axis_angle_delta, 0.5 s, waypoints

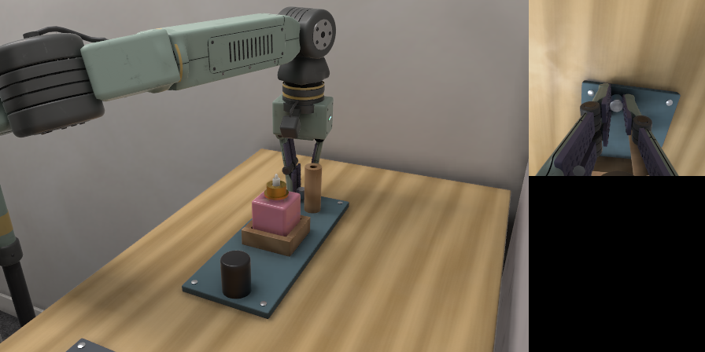R 631 431 30, 0 0 -100, 93 36 0, 14. Camera 1062 -166 388, -59 69 -42, 76 65 -2

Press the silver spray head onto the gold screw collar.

position: 0.0 0.0 1.4; rotation: 0.66 0.05 0.75 0.1; gripper: 0.7
